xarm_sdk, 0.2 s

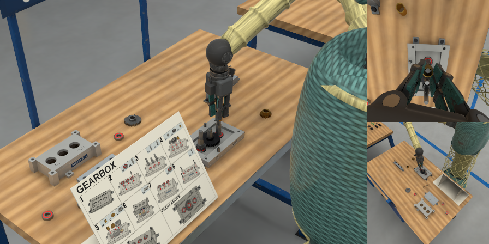R 574 -292 116, 0 0 -100, -92 38 0, 21. Base. Camera -147 1079 1242, 43 -68 -60, -85 -52 -2
arm.set_servo_cartesian([573.9, -291.5, 115.5, 179.8, -0.1, -112.5])
arm.set_gripper_position(162)
base.move(0.0, 0.0, 0.0)

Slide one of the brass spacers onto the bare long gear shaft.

arm.set_servo_cartesian([573.5, -291.3, 102.2, 179.9, 0.0, -112.5])
arm.set_gripper_position(95)
